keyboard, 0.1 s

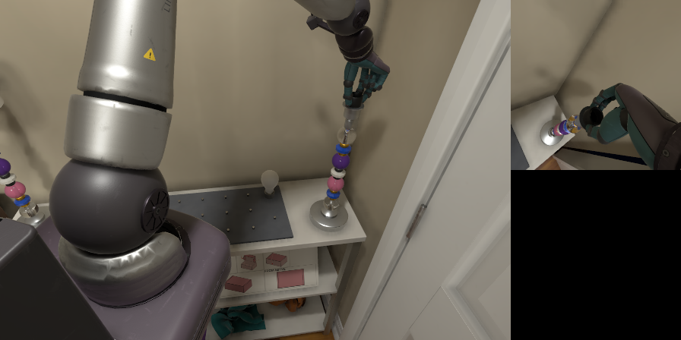R 241 333 678, -2 100 0, 79 1 61, 29, tips 14 24 124, 24 68 125, 6 68 124, -10 41 57, -21 41 52. Base. Camera 765, 0 64 77, 100 0 0

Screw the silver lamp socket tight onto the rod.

> r1 e11 x15
